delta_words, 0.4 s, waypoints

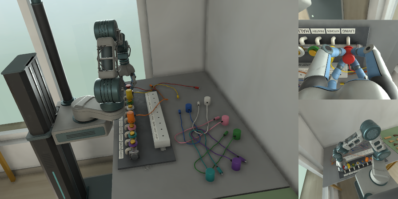R -198 688 1313, 1 100 1, 63 -1 78, 27, tips 0 -23 155, 24 0 156, 0 23 156, -22 0 156. Base. Camera 782, -5 52 85, 100 10 0

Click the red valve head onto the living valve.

R down 4 tipnear 1 open 5t500496500i504500500m500504500r496500500 B500500500
